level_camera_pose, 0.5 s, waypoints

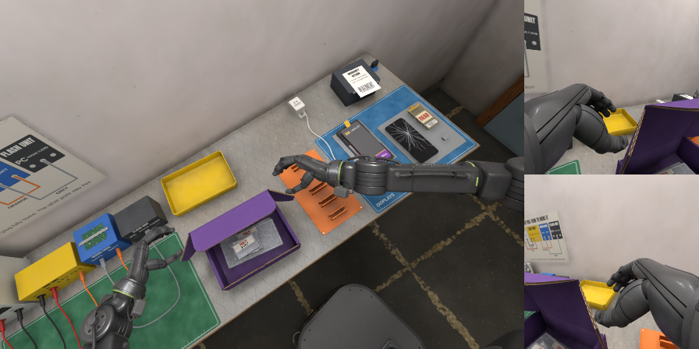R -17 619 254, -76 59 -27, -50 -27 82, 42, tips 13 12 105, 18 67 106, 3 66 105, -11 67 102, -23 69 92. L -280 620 112, 64 58 49, 42 27 -87, 41, tips 13 -13 104, 18 -66 106, 3 -67 105, -11 -67 102, -23 -69 92. Base. Camera 808, -10 91 40, 99 11 0
R496655313424559473450473582042t500500500i500500500m500500500r500500500l500500500 L430655278564558549542527413041t500500500i500500500m500500500r500500500l500500500 B500500500

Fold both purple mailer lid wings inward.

R488655305433566465437474573042m500499500 L441655280565566537527526407042t500501501i500501500m500501500l499500500
